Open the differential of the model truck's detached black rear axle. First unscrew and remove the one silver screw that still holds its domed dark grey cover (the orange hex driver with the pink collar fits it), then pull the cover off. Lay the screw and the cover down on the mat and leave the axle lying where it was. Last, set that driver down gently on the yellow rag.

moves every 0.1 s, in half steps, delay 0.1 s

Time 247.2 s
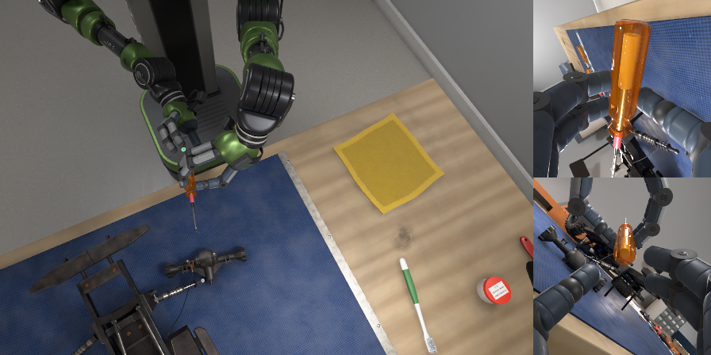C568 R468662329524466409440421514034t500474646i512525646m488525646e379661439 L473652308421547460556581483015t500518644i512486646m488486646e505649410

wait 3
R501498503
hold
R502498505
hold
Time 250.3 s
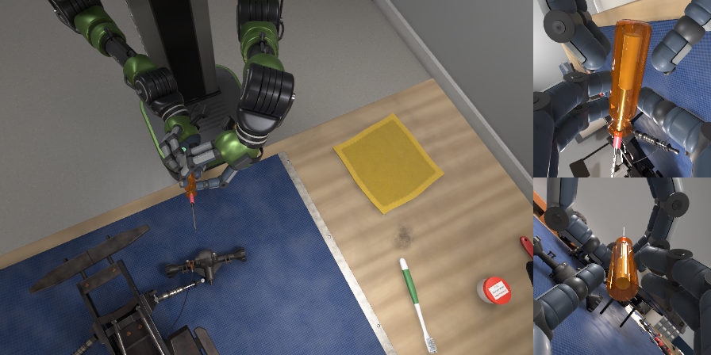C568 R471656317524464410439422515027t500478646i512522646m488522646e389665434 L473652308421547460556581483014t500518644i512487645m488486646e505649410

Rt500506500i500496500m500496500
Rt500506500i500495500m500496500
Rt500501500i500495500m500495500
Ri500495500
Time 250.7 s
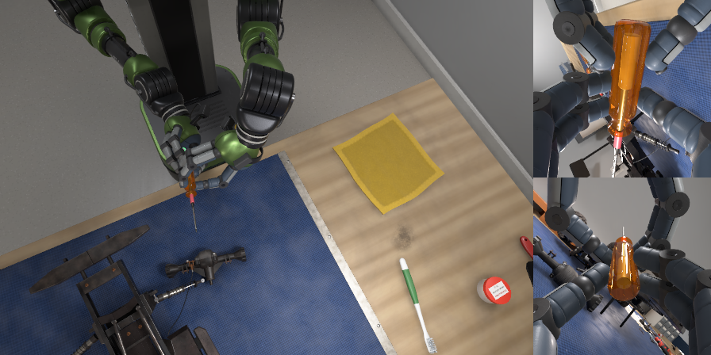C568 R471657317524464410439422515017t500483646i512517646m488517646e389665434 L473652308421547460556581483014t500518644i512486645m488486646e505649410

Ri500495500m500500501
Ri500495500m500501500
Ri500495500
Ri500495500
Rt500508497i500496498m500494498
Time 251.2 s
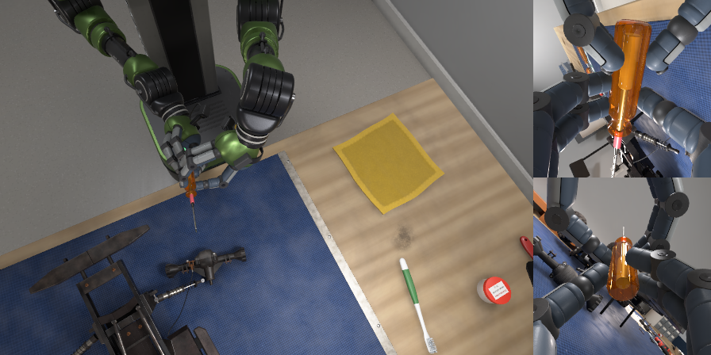C568 R471656317524464410439422515014t500482646i512511647m488516647e389665434 L473652308421547460556581483014t500518644i512487645m488486646e505649410

Rt500518492i500489494m500486495
Rt500521490i500487493m500484494
Rt500523489i500484492m500482493
Rt500525487i500482491m500479491
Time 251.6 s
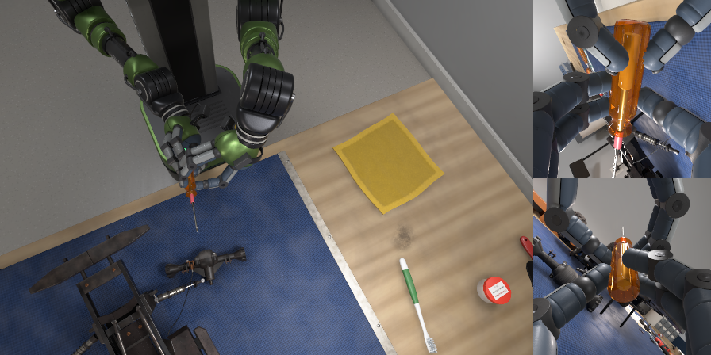C568 R471656317524464410439422515010t500485645i512509646m488514646e389665434 L473652308421547460556581483014t500518644i512486645m488486645e505649410

Rt500527486i500480490m500478490
hold
Ri500481490
hold
Rt500529482i500478488m500475487
Rt500534478i500474485m500470484 Lt500479491i500516493m500517493
Rt500535476i500473484m500469483 Lt500493498i500506498m500506498
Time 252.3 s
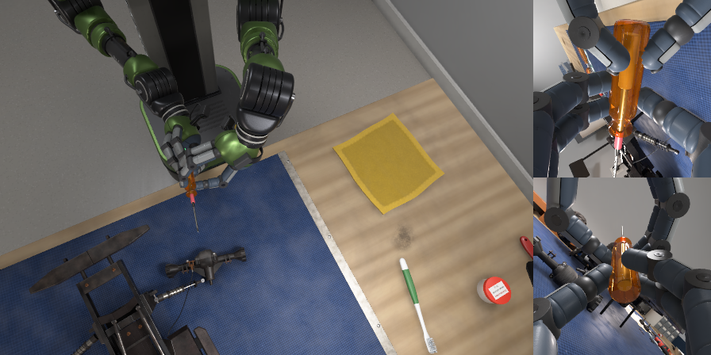C568 R471656317524464410439422515008t500486644i512508645m488514646e389665434 L473652308421547460556581484014t500518644i512486645m488486645e505649410

Rt500535477 Lt500501500i500499500m500499500
Lt500502500i500498500m500498500
Lt500503500i500497500m500497500
Rt500530482i500476487m500472486 Lt500503500i500497500m500496500
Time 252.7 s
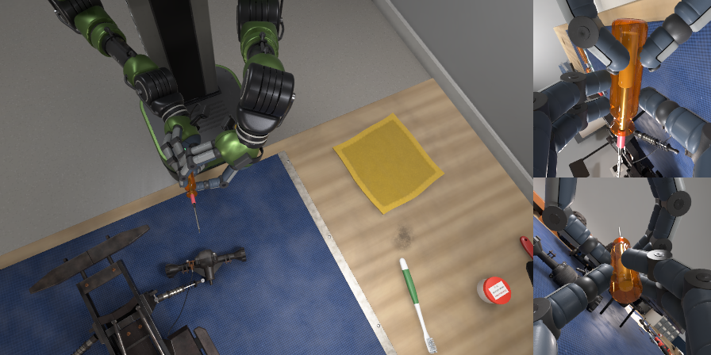C568 R471656317524464410439422515008t500487644i512508645m488515646e389665434 L474652308421547460556581484019t500521644i512484646m488485646e505649410

Rt500525487i500481490m500476489 Lt500507500i500491500m500491500
Rt500524487 Lt500507501i500492501m500491501
Lt500504501
Lt500501501
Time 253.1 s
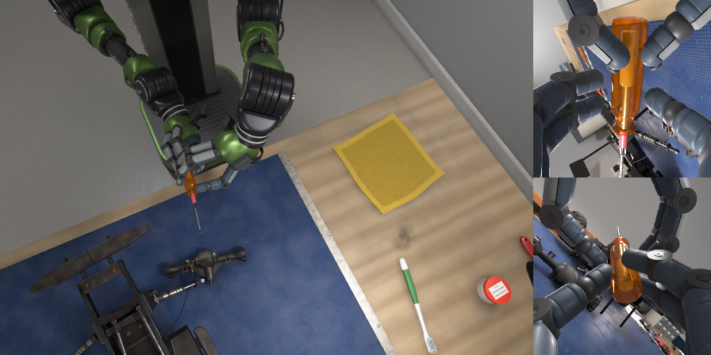C568 R471657317524464410439422515008t500487644i512508645m488515646e389665434 L473652308421547460556581483034t500527645i512476646m488477646e505649410

Li500498500
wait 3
L501498503
L506494505
L512490508
R501498503501500498500 L525484513500502500500
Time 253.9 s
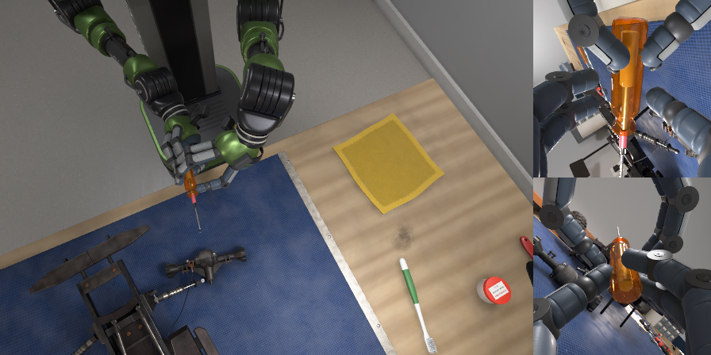C568 R471656317524464410439422515008t500486644i512508645m488515646e389665434 L474652308421547460556581483036t500527645i512474646m488475647e505649410

R502498505505500496500 L536480517499504497500
R502502513511498488500 L546478511497514494500
R503506520520496479500 L547480500493524487500
R505510530530496468500 L545492478487540477500
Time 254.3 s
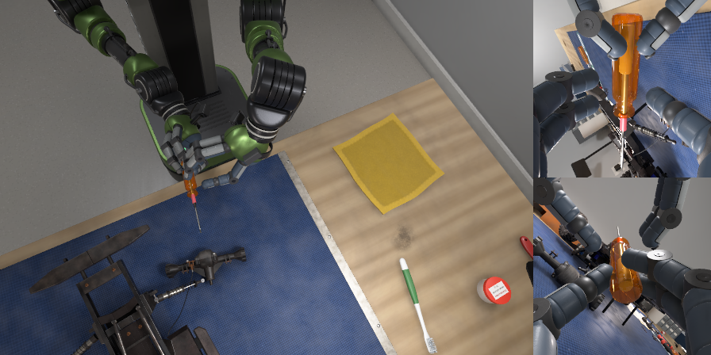C568 R471657317523465409438423514008t500486644i512508645m488515646e388664434 L478650309421547461557581482036t500527645i512474646m488475647e507649410

R506514532539494459500 L540504458481552467500
R506514532542494459500 L539514437473560457500
R506514528539494459500t500524488m500475488 L537520425469564448500
R506508523536496465500 L537524420467566442500
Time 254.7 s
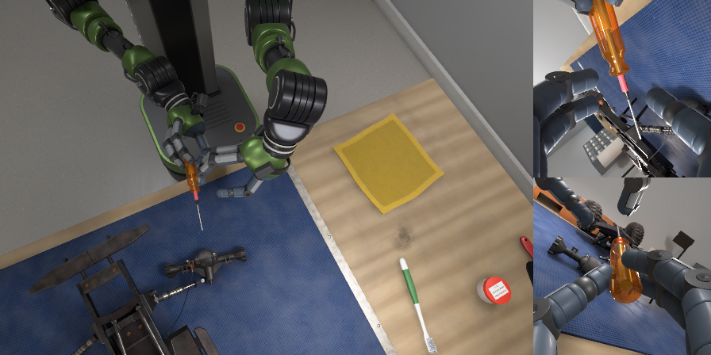C568 R471659322520480404423436497008t500486644i512508645m488515646e385664435 L486649304421557478561568459036t500527645i512474646m488475647e510642401

R504504518534498466500 L535524419466566440500
R502500513531498466500 L534526421464566439500
R502498510530498468500 L533524423465564437500
R501498507528498472500 L530522430468560440500
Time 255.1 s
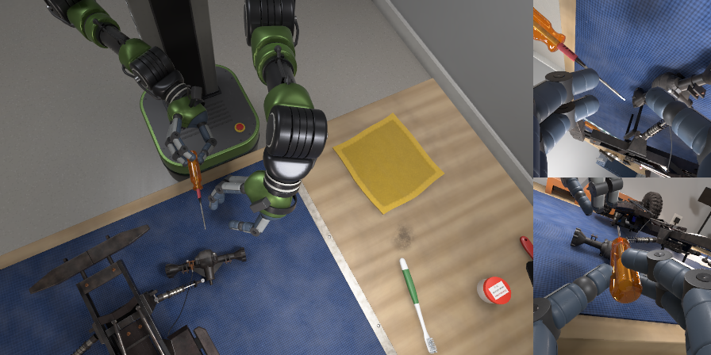C568 R472661324519494402413453486008t500486644i512508645m488515646e384663436 L491654293435576492557542430036t500527645i512474646m488475647e510629390

R502496505525498477500 L525518439471552447500
R500498504520496483500 L519514456478540459500
R500498504513498489500 L513510471483528471500
R500498504507498495500 L507504483
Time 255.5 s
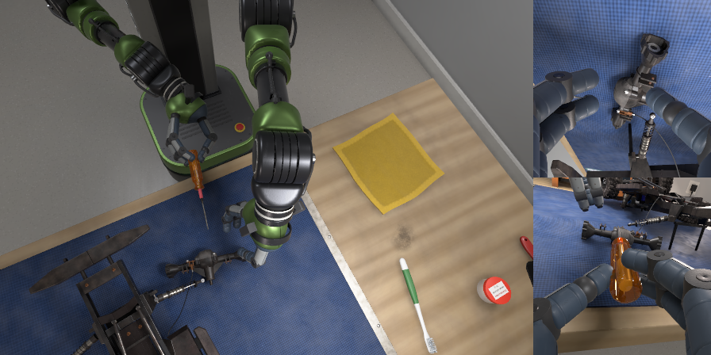C568 R472661325521508403407471478008t500486644i512508645m488515646e384663437 L498658280463593496536510407036t500527645i512474646m488475647e507620384

L504502493496506491500
hold
L501498503
hold
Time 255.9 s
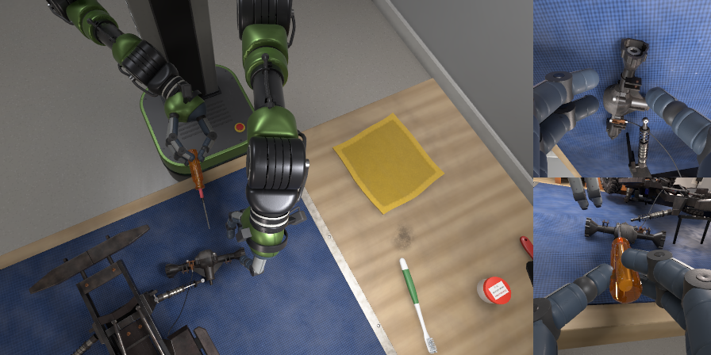C568 R472661325522511403406474476008t500486644i512508645m488515646e384663437 L499659278469595495531505405036t500527645i512474646m488475647e506619383

Rm500475487
R502500501 L501500503t500498500i500501500m500502500
R503500499 L499506502t500493498i500505499m500505499
R503502495 L497516501t500497500i500502500m500502500
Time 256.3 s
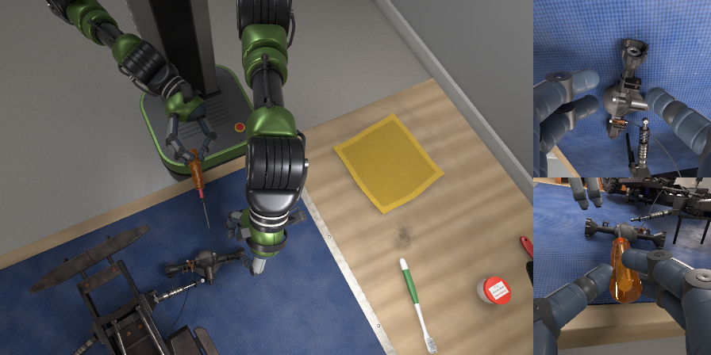C568 R472661325522511403407474476008t500486644i512508645m488514646e384663437 L499659278470595494531504405036t500527645i512474646m488475647e506619383

R503504490 L493526501t500500501m500499500
R505508487 L492536503t500503501
R507510483500502500500 L490542502
R506510480t500523489 L491542500i500499500
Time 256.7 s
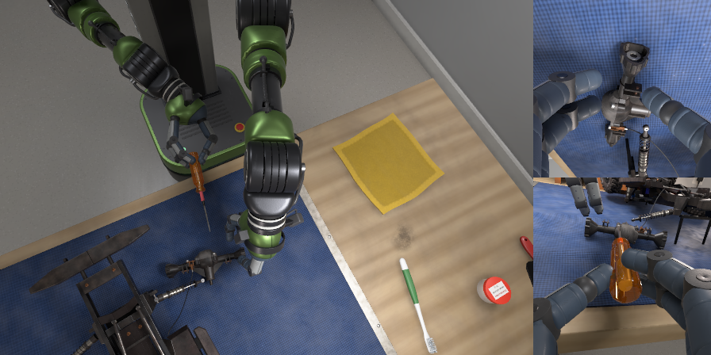C568 R473662324522511403407474476008t500486644i512508645m488514646e386663436 L498662278470595494531504405031t500524646i512476646m488477646e506619383

R506510480 L493538501
R506512480498502499500 L493530501
R507510483 L495524502
R505508487 L495518502
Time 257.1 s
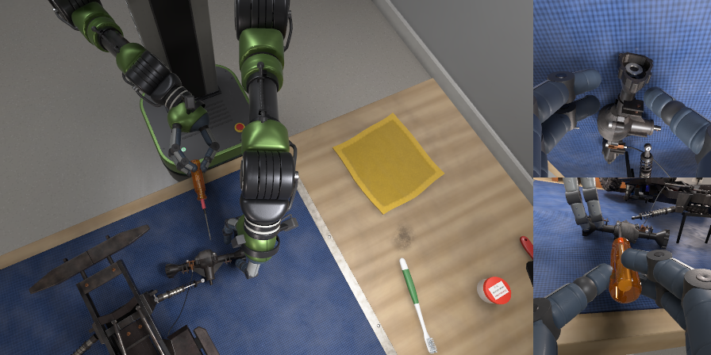C568 R473664320521511403406474477008t500486644i512508645m488514646e388664434 L496669277470595495531504405033t500526646i512476646m488475646e505620384

R505506491 L496512503
R503502495
hold
hold
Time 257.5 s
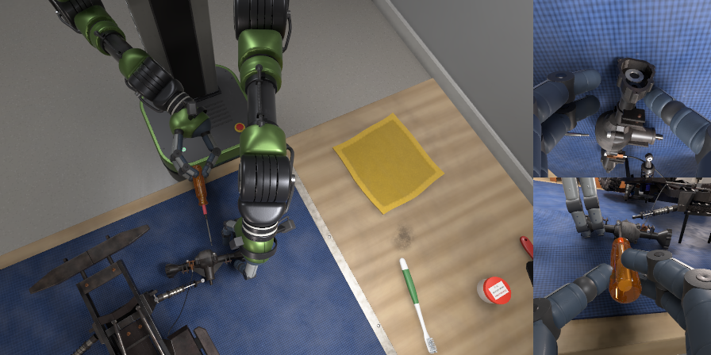C568 R474665318520510403406474478008t500486644i512508645m488514646e390665433 L496672277470595494531504405034t500526646i512475646m488475646e505620384

hold
Rm500474486 Lt500496500i500504500m500504500
Lt500495500m500505500
Lt500495500i500505500
Lt500501500i500505500m500505500
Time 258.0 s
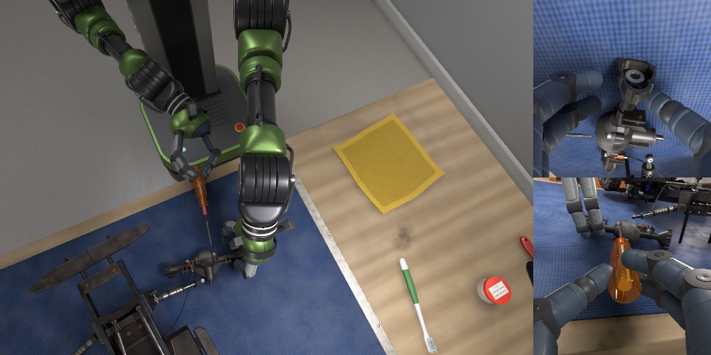C568 R474666318520510403406474478008t500486644i512508645m488514646e390665433 L496673277470595494531504405031t500525646i512477646m488477646e505620384

Lt500502500i500504500m500505500
Li500504500
Li500505500m500505500
Lm500505500
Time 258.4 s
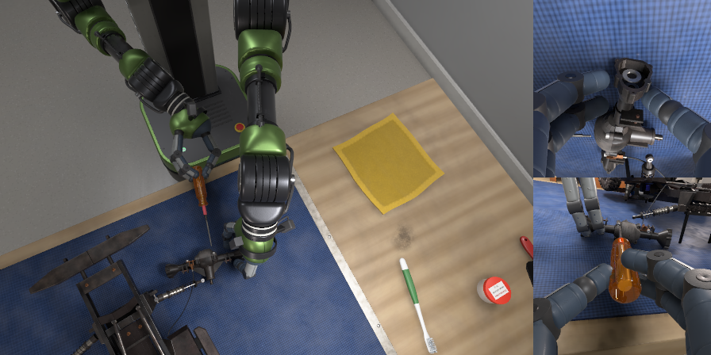C568 R474666318520510403406474478008t500486644i512508645m488514646e390665433 L496673277470595494531504405025t500524646i512482646m488482646e505620384

Li500505500m500505500
Li500505500m500505500
Li500505500m500505500
Li500499500m500505500
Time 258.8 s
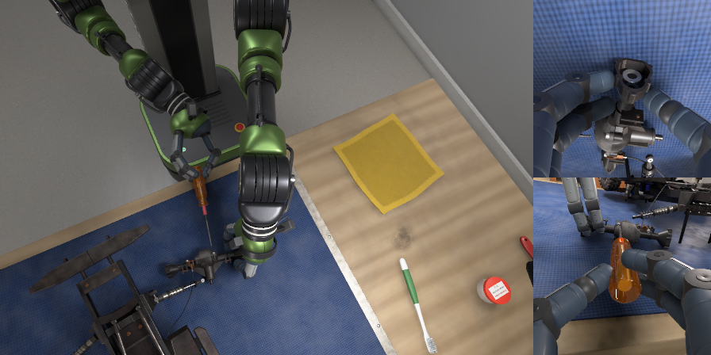C568 R474666318520510403406474478008t500486644i512508645m488514646e390665433 L496673277470595494531504405020t500524646i512487647m488488647e505620384

Lm500505500
Lm500505500
Lt500486496i500512496m500508496
Lt500474489i500522491m500518490
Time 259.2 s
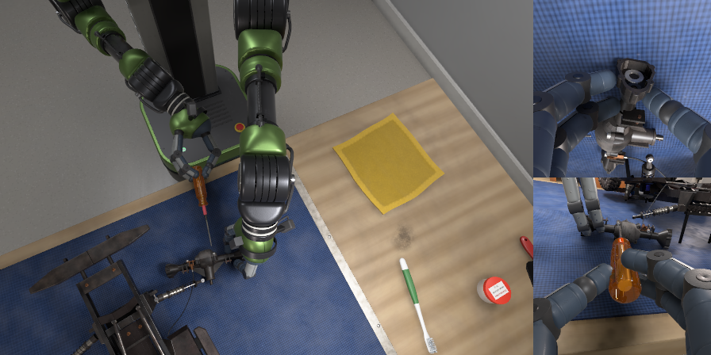C568 R474666318520510403406474478008t500486644i512508645m488514646e390665433 L496673277470595494531504405018t500524646i512486647m488493647e505620384

Lt500465481i500529485m500525484
Li500526486
Lt500469483i500526486
Lt500474487i500523488m500521487
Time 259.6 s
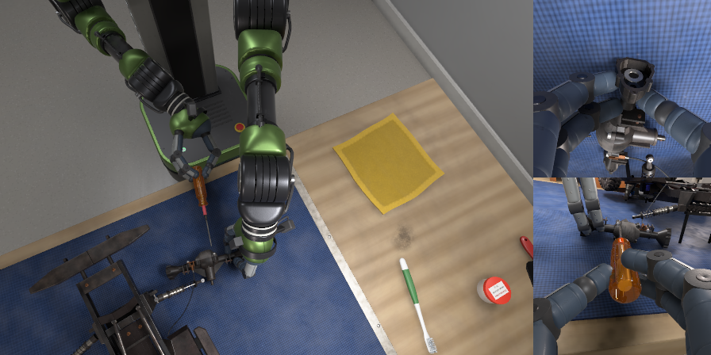C568 R474666318520510403406474478008t500486644i512508645m488514646e390665433 L496673277470595494531504405010t500519644i512490646m488494646e505620384

Lt500476489i500522489m500520489
hold
hold
L501498503502500501500
L501498503504500502500
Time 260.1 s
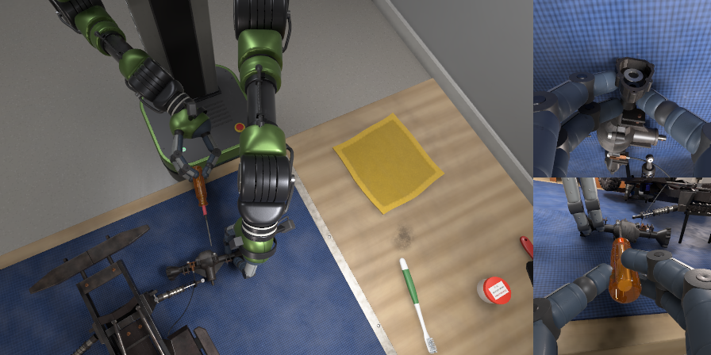C568 R474666318520510403406474478008t500486644i512508645m488514646e390665433 L496673277470595494531504405010t500519644i512490646m488494646e505620384

L501498503508500502500
L500498500510500503500
L501498503510500503500
L501498503508500502500
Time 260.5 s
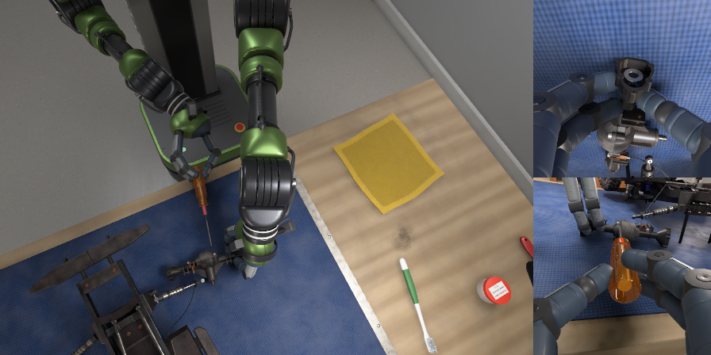C568 R474666318520510403406474478008t500486644i512508645m488514646e390665433 L496673277469595498531508405010t500519644i512490646m488494646e505616382

hold
Lt500473487i500526486m500522487
Lt500476489i500523488m500520489
hold
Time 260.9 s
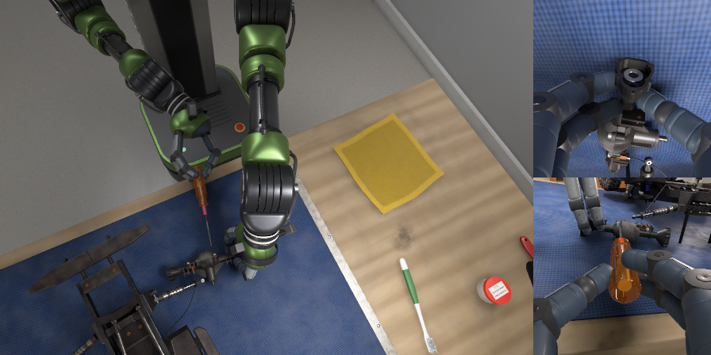C568 R474666318520510403406474478008t500486644i512508645m488514646e390665433 L496672277468595501531512406010t500519644i512490646m488494646e505611379

Rt500523490m500473485
hold
hold
R498498499499498502500
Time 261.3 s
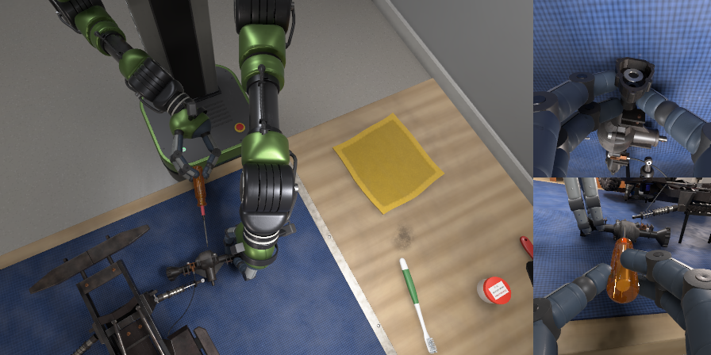C568 R474666318520510403406474478008t500485645i512507645m488513645e390665433 L496672277468595501531512406010t500519644i512490646m488494646e505611379

R498500495
R496500491500494500500t500525488i500483491m500475486
R495502488500492500500
R495500488500492500500
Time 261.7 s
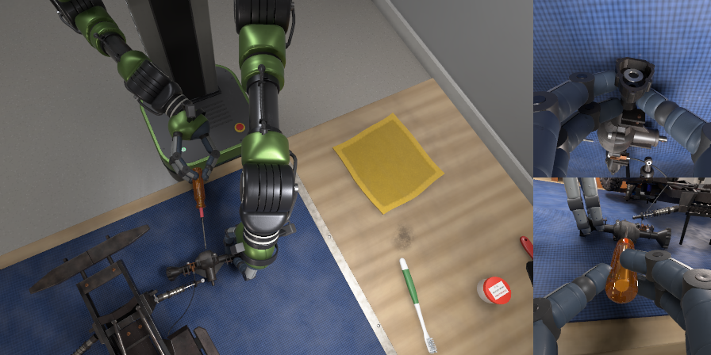C568 R474666317522510403406474476008t500485645i512507645m488513645e391665433 L496672277468595501531512406010t500519644i512490646m488494646e505611379

R495500488498492499500
R497498492
R498498495
R499498497500498500500 Lt500477490i500524487m500519489
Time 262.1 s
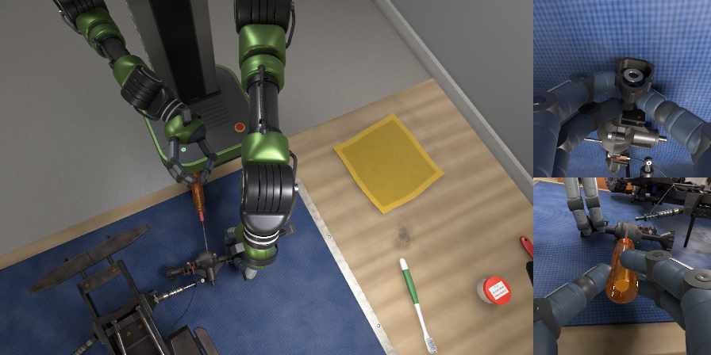C568 R473666315526510404408474472008t500485645i512507645m488513645e392665433 L496672277468595501531512406010t500519644i512490646m488494646e505611379

hold
hold
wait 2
R500498504
R499498506
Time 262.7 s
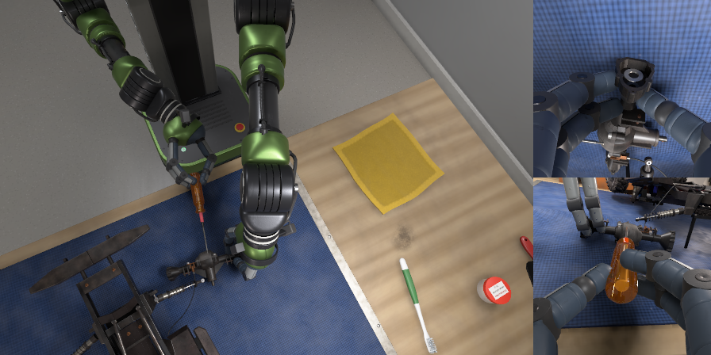C568 R473666314527510404408474471008t500485645i512507645m488513645e393665433 L496672277468595501531512406010t500519644i512490646m488494646e505611379

R500498509
R499498511500498500500
R499498511500496500500
R498498508500494500500
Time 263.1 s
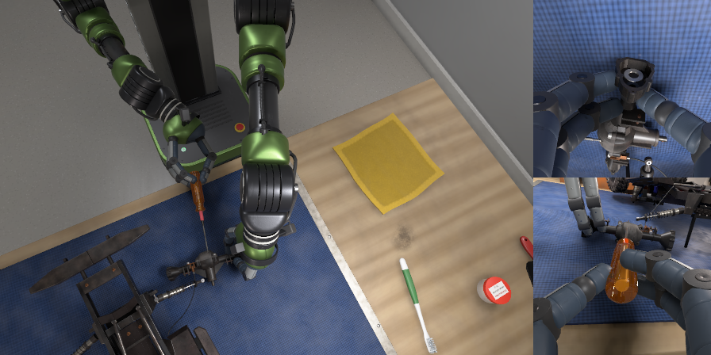C568 R473666315527510404408474471008t500485645i512507645m488513645e392665434 L496672277468595501531512406010t500519644i512490646m488494646e505611379

R498496504500492500500
R499496502503492499500
R500498500503492499500
R501498498503492499500
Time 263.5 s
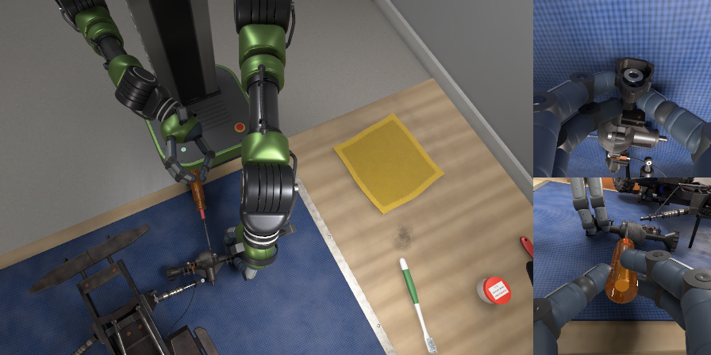C568 R473666315531511406409474467008t500485645i512507645m488513645e392665434 L496672277468595501531512406010t500519644i512490646m488494646e505611379

R502498496 Li500525486
R503498495
R502500496
R502500496
